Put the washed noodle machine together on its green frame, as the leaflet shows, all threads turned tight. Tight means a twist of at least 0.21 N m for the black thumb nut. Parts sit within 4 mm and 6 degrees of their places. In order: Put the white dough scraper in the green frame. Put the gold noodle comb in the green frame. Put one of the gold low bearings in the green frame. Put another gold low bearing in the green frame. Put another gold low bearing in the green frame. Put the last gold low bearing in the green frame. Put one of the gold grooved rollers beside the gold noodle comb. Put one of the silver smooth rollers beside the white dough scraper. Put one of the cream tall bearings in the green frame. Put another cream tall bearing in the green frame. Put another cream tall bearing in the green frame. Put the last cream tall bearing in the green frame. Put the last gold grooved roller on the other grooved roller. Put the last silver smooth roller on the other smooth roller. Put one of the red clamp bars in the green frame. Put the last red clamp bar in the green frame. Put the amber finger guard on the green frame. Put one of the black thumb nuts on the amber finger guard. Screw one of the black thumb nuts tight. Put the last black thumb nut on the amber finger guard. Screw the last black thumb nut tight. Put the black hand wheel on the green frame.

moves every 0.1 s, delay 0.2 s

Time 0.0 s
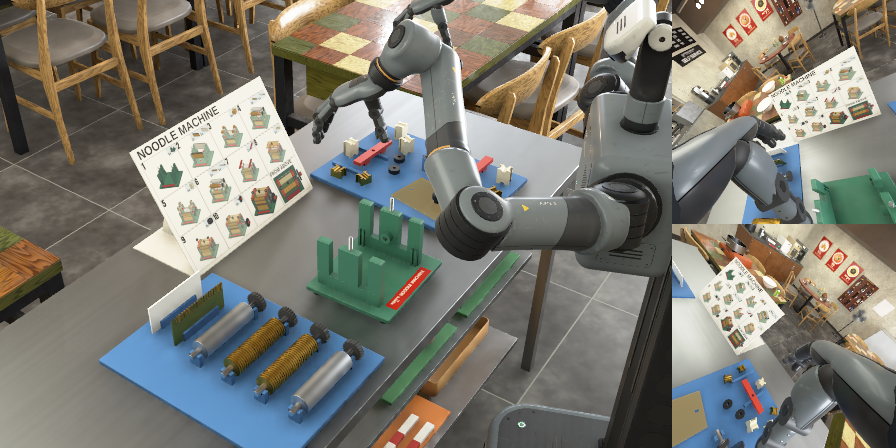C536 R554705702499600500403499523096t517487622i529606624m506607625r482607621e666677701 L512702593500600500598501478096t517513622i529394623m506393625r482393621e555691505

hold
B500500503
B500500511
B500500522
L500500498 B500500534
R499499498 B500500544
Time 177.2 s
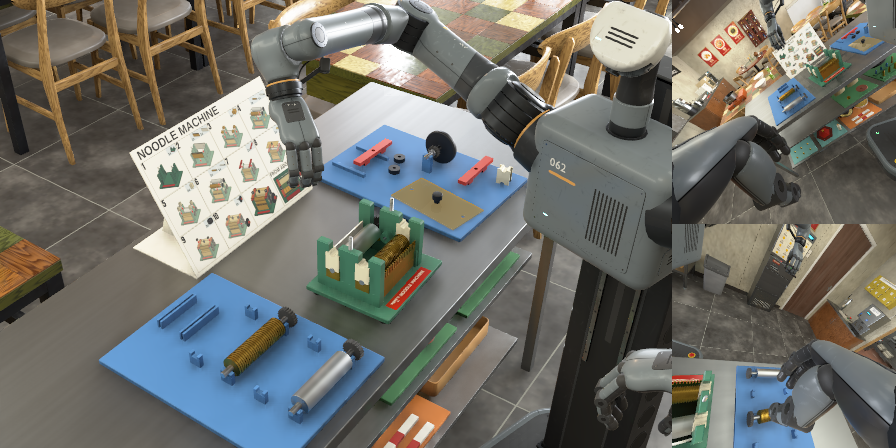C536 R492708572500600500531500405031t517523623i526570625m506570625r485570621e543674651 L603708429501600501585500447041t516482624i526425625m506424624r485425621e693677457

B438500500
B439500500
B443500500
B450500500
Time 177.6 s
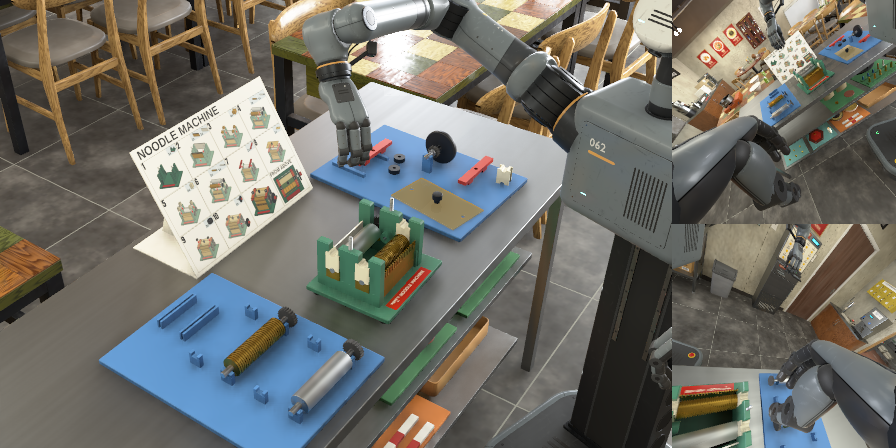C536 R514708588500600500531500405031t517523623i526570625m506570625r485570621e563674667 L625708446500600500585500447041t516482624i526425625m506424624r485425621e714677473

B459500500
B469500500
B481500500
hold
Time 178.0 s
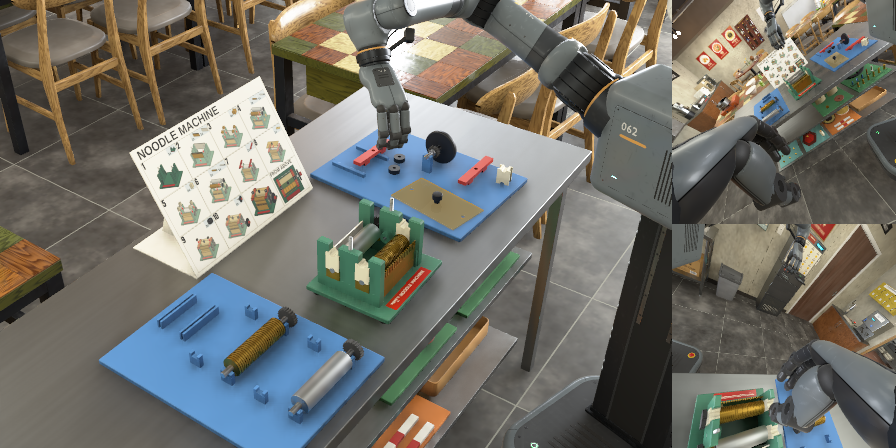C536 R531708601499600500531500405031t517523623i526570625m506570625r485570621e581674681 L642708459500600500585500447041t516482624i526425625m506424624r485425621e732677487

B500500495
B501500487
B501500477
B500500469
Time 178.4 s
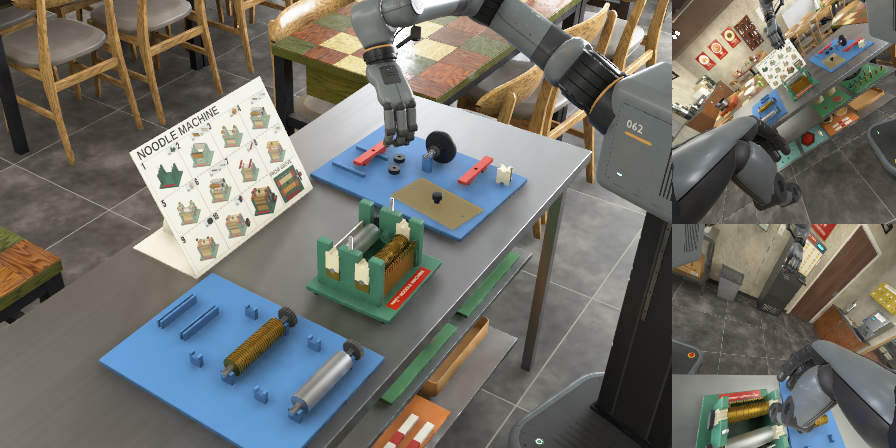C536 R533708603500600500530500405031t517523623i526570625m506570625r485570621e585674684 L643708460500600500585500447041t516482624i526425625m506424624r485425621e735677490

L500498503 B500500462
R500500502 B500500456
B500500450
B500500444
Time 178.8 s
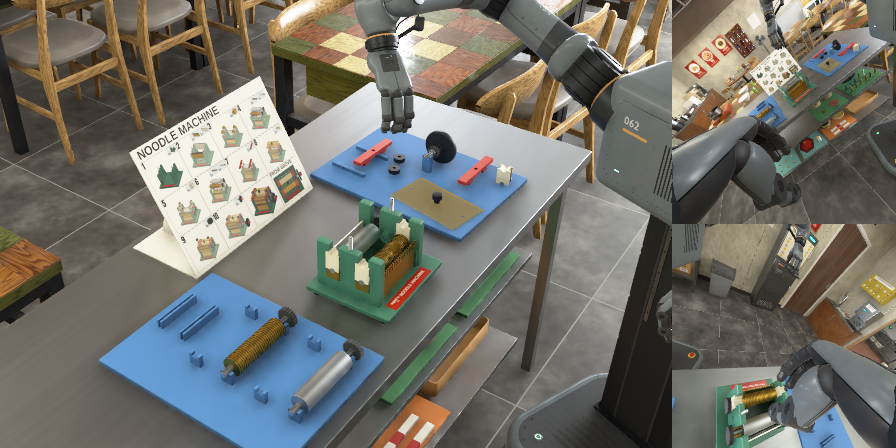C536 R534708619500600500521500402031t517523623i526570625m506570625r485570621e592674692 L629708465500600500579500438041t516482624i526425625m506424624r485425621e725677486

R501500501 B500500439
L500499501 B500500433
B500500429
R500500501 L499500501 B500500425
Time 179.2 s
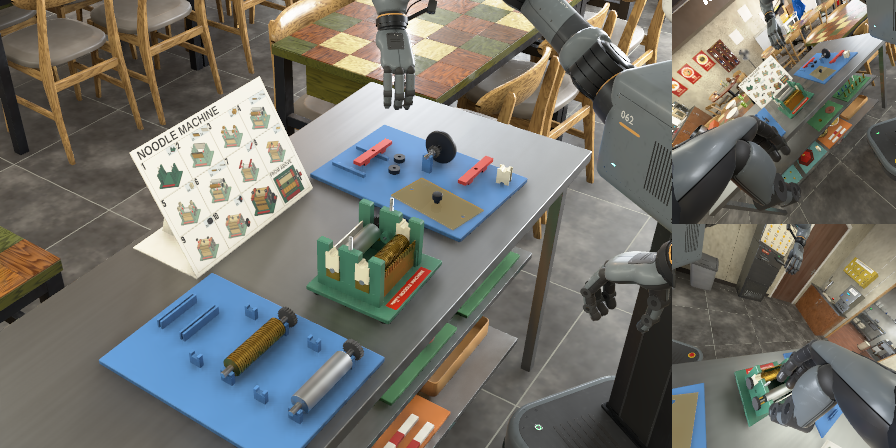C536 R538708644500600500503500400031t517523623i526570625m506570625r485570621e608674706 L605708476500600500567500426041t516482624i526425625m506424624r485425621e705677480

B500500422
B500500419
B500500418
B500500417
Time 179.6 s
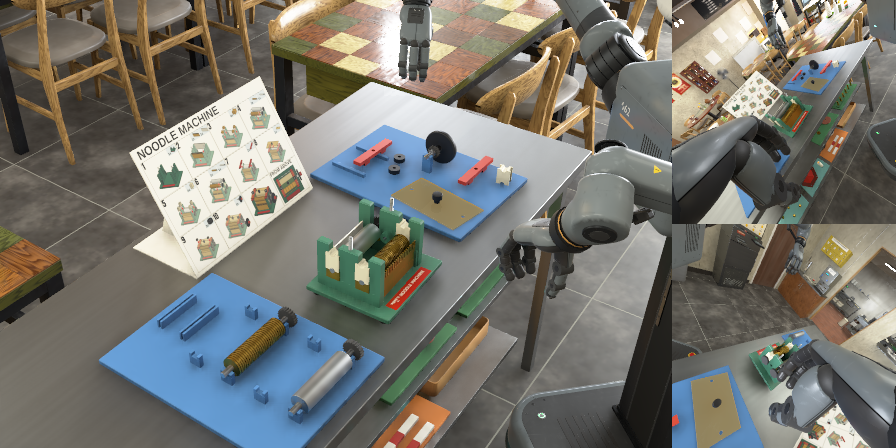C536 R551708676500600500480500402031t517523623i526570625m506570625r485570621e633674720 L577708498501600500548500412041t516482624i526425625m506424624r485425621e676677477

B500500417
B500500418
B500500420
B500500423
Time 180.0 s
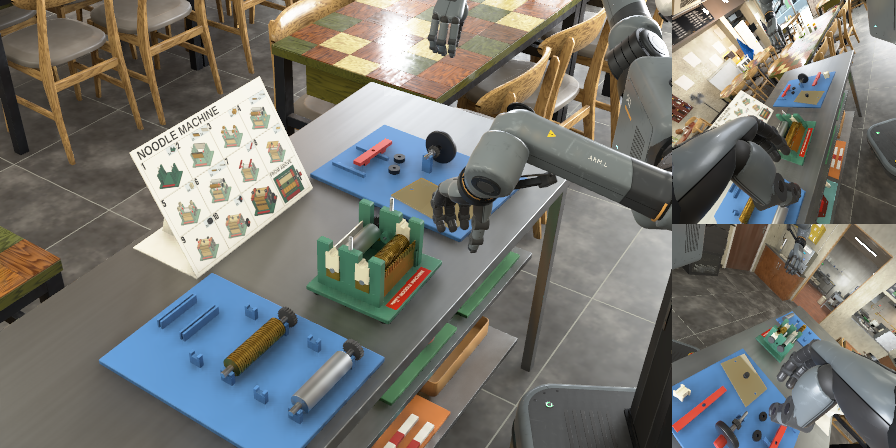C536 R574708706500600500456500410031t517523623i526570625m506570625r485570621e664674728 L554708527501600500524500403041t516482624i526425625m506424624r485425621e644677483

B500500426
B500500430
B500500435
B500500440
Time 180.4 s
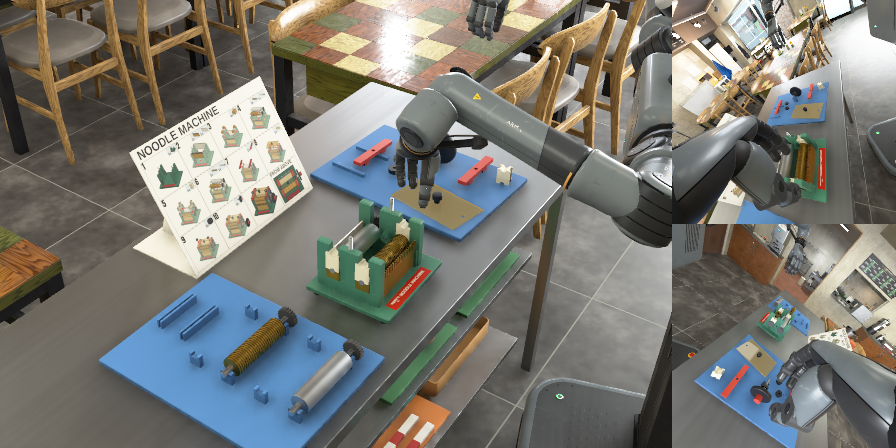C536 R600708728500600500437500423031t517523623i526570625m506570625r485570621e694674728 L540708558501600500501500400041t516482624i526425625m506424624r485425621e617677495

B500500446
L500500499 B500500453
R499499499 B500500460
L500500498 B500500467
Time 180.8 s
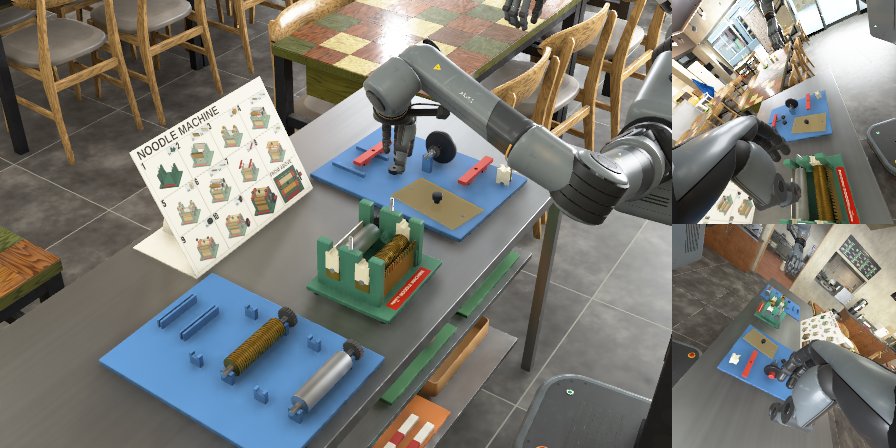C536 R624708741500600500424500435031t517523623i526570625m506570625r485570621e717674724 L534708584500600500483500401041t516482624i526425625m506424624r485425621e598677509

B500500474
B500500482
R499500499 L500500498 B500500490
hold
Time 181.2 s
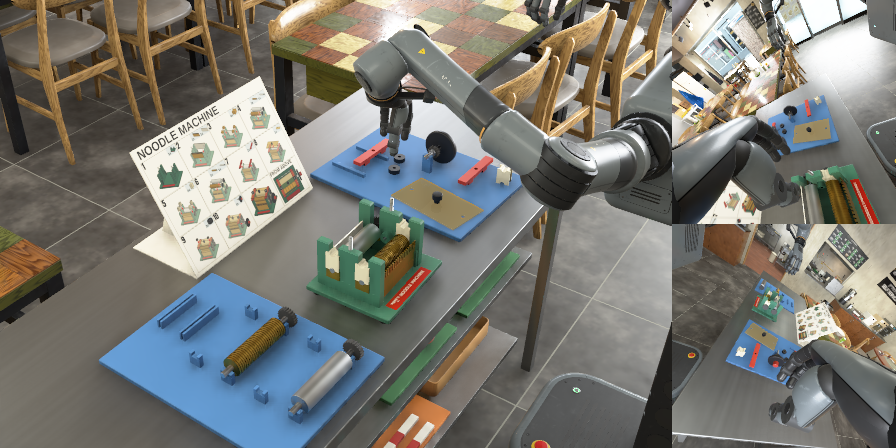C536 R637708745500600500418500443031t517523623i526570625m506570625r485570621e729674719 L533708598500600500474500403041t516482624i526425625m506424624r485425621e588677518

L500500499
hold
hold
hold
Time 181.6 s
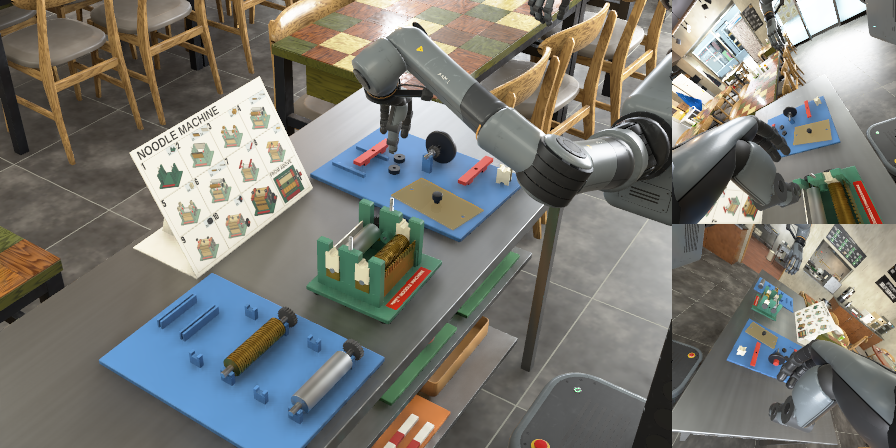C536 R638708746500600500417500444031t517523623i526570625m506570625r485570621e731674718 L533708599500600500473500404041t516482624i526425625m506424624r485425621e587677519

L509506510t500498500i500502500m500501500r500502500
L518514520500501500500t500497500r500504500
L525519529500502500500t501487498i499507499m500503499
L529522534500502500500t500497500i500502500m500504500r500502500
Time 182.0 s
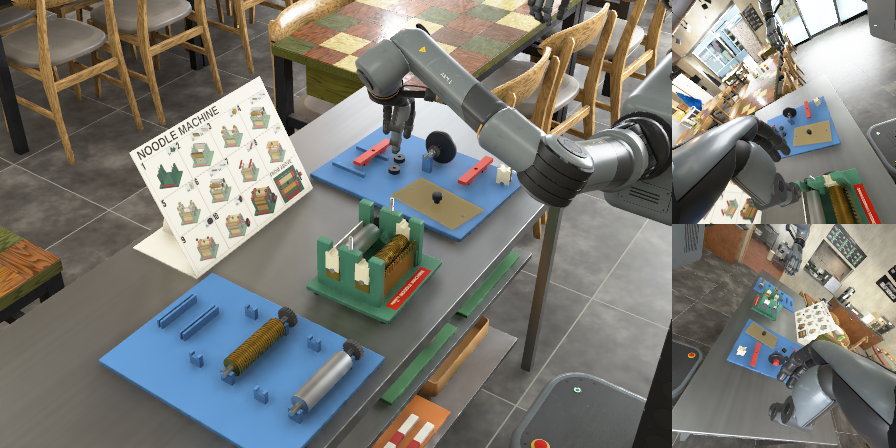C536 R638708745500600500417500444031t517523623i526570625m506570625r485570621e731674719 L535710602500600500473500404040t517481624i526426625m506425624r485426621e587677519

L531524536500502500500t501491498i500505499m500503500
L532524536501502500500t500504501i500499501
L532524536501502500500i500499500
L531524536501502500500
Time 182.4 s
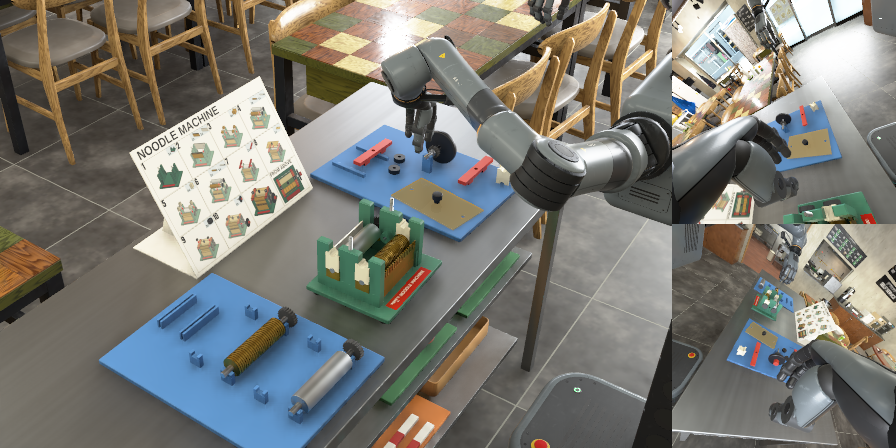C536 R638708746500600500417500444031t517523623i526570625m506570625r485570621e731674719 L548720617500600499470499405027t517473623i526430624m506428624r485428621e585679520

L531524537501502500500i500499500
L532524537500502500500
L532524537501502500500e479523521
L531524537501502500500e479523526
